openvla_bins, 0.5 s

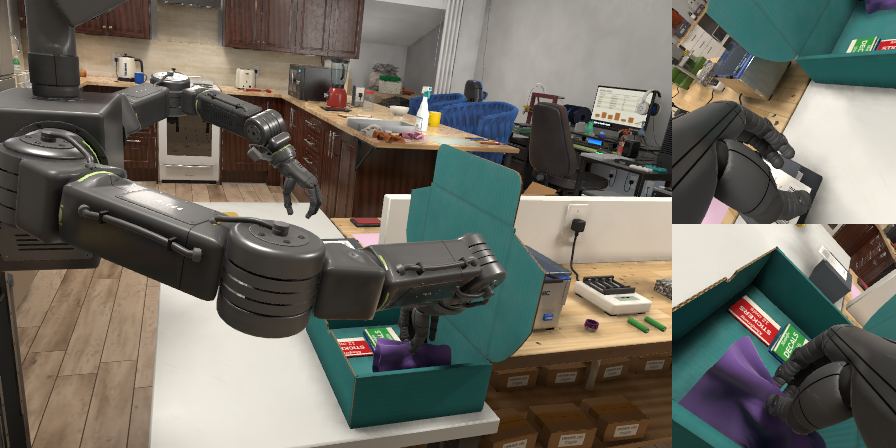R 120 192 798, -9 95 30, -28 -32 91, 2, tips 14 35 103, 18 50 105, 3 48 105, -11 46 103, -24 46 92. L -82 -28 1147, -9 95 31, -97 -15 19, 30, tips 12 -18 104, 18 -61 106, 3 -60 106, -11 -61 102, -23 -63 92. Base. Camera 1302, 9 -95 -31

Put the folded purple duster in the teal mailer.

117 131 162 108 128 122 0 128 128 128 128 128 128 128 128 128 128 128 128 128 128 128 128 128 128 128 128 128 94 128 128 128 128 128 128 128 128 128 128 128 128 128 128 128 128 128 128
